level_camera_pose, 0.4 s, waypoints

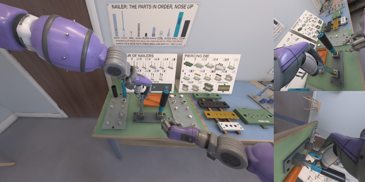R 146 409 236, -22 34 91, -97 0 -23, 12, tips 15 28 124, 15 66 125, 6 43 74, -10 40 66. L 26 318 314, -3 100 2, -84 -1 -54, 11, tips 16 -32 124, 24 -58 125, 6 -58 125, -10 -43 55. Base. Head 10 42. Camera 1294, 0 67 74, 100 0 0
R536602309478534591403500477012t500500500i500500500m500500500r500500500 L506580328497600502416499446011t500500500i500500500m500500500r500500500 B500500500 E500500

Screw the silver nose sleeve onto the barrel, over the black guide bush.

L507579329498600501400498501000t498488497i499506498m500507497
